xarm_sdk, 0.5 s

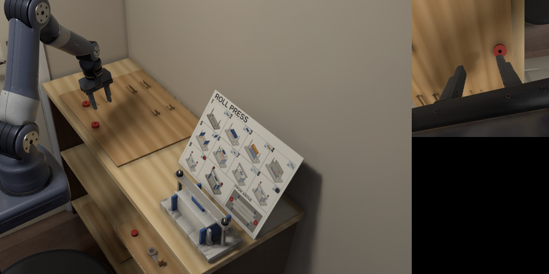R 431 190 121, 12 -4 -99, -99 -4 -12, 53. Base. Camera -165 -1126 1122, 50 59 -63, 78 -62 4
arm.set_servo_cartesian([431.3, 189.9, 121.3, -173.4, -2.7, -87.9])
arm.set_gripper_position(408)
base.move(0.0, 0.0, 0.0)

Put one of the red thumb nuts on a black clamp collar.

arm.set_servo_cartesian([433.4, 313.5, 100.6, -178.4, -0.6, -66.8])
